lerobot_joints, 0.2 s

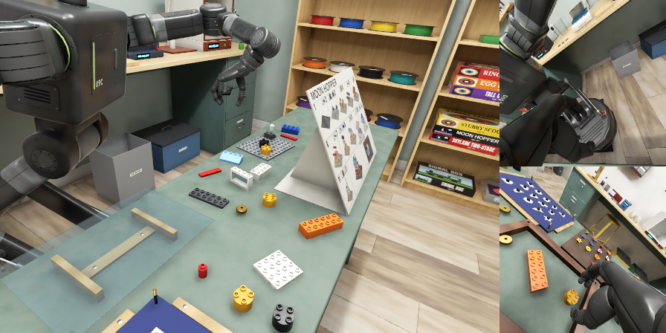R joints 105 125 -99 44 125 -67 -67, 26 -825 822, 0 0 -100, 92 -38 0, 46, tips 15 16 124, 24 77 125, 6 78 125, -10 41 66, -21 39 59. L joints 112 36 -105 94 127 -108 -131, 418 201 883, 0 0 -100, 99 -16 0, 46, tips 15 -16 124, 24 -77 125, 6 -77 125, -10 -40 66, -22 -40 59. Torso joints 188. Base. Camera 492 -760 1173, 1 87 -49, 100 3 8
{"right_j1.pos": 105.2, "right_j2.pos": 124.6, "right_j3.pos": -99.5, "right_j4.pos": 43.9, "right_j5.pos": 124.9, "right_j6.pos": -66.7, "right_j7.pos": -66.7, "right_grip.pos": 48, "right_thumb_x.pos": 14.6, "right_thumb_y.pos": 16.5, "right_thumb_z.pos": 124.2, "right_index_x.pos": 23.9, "right_index_y.pos": 77.0, "right_index_z.pos": 125.3, "right_middle_x.pos": 6.3, "right_middle_y.pos": 77.6, "right_middle_z.pos": 124.9, "right_ring_x.pos": -9.8, "right_ring_y.pos": 40.7, "right_ring_z.pos": 66.3, "right_little_x.pos": -21.3, "right_little_y.pos": 38.8, "right_little_z.pos": 59.3, "left_j1.pos": 112.3, "left_j2.pos": 35.9, "left_j3.pos": -105.5, "left_j4.pos": 93.5, "left_j5.pos": 127.3, "left_j6.pos": -107.5, "left_j7.pos": -131.4, "left_grip.pos": 48, "left_thumb_x.pos": 14.8, "left_thumb_y.pos": -16.2, "left_thumb_z.pos": 124.4, "left_index_x.pos": 23.8, "left_index_y.pos": -77.4, "left_index_z.pos": 125.0, "left_middle_x.pos": 6.1, "left_middle_y.pos": -77.3, "left_middle_z.pos": 125.4, "left_ring_x.pos": -9.9, "left_ring_y.pos": -39.9, "left_ring_z.pos": 65.9, "left_little_x.pos": -21.7, "left_little_y.pos": -39.6, "left_little_z.pos": 59.3, "t1.pos": 187.9, "forward.pos": 0.0, "left.pos": 0.0, "turn_left.pos": 0.0}

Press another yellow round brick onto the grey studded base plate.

{"right_j1.pos": 105.3, "right_j2.pos": 124.4, "right_j3.pos": -99.5, "right_j4.pos": 43.6, "right_j5.pos": 124.9, "right_j6.pos": -66.8, "right_j7.pos": -66.8, "right_grip.pos": 48, "right_thumb_x.pos": 14.4, "right_thumb_y.pos": 16.0, "right_thumb_z.pos": 124.3, "right_index_x.pos": 23.9, "right_index_y.pos": 76.7, "right_index_z.pos": 125.2, "right_middle_x.pos": 6.2, "right_middle_y.pos": 77.6, "right_middle_z.pos": 124.8, "right_ring_x.pos": -9.9, "right_ring_y.pos": 40.8, "right_ring_z.pos": 66.0, "right_little_x.pos": -20.8, "right_little_y.pos": 38.8, "right_little_z.pos": 59.1, "left_j1.pos": 112.2, "left_j2.pos": 35.8, "left_j3.pos": -105.5, "left_j4.pos": 93.6, "left_j5.pos": 127.3, "left_j6.pos": -107.4, "left_j7.pos": -131.2, "left_grip.pos": 48, "left_thumb_x.pos": 14.9, "left_thumb_y.pos": -15.9, "left_thumb_z.pos": 124.4, "left_index_x.pos": 23.7, "left_index_y.pos": -77.5, "left_index_z.pos": 125.0, "left_middle_x.pos": 6.0, "left_middle_y.pos": -77.8, "left_middle_z.pos": 125.3, "left_ring_x.pos": -9.9, "left_ring_y.pos": -39.9, "left_ring_z.pos": 65.9, "left_little_x.pos": -21.3, "left_little_y.pos": -39.8, "left_little_z.pos": 58.6, "t1.pos": 187.9, "forward.pos": -0.1, "left.pos": 0.1, "turn_left.pos": 0.0}
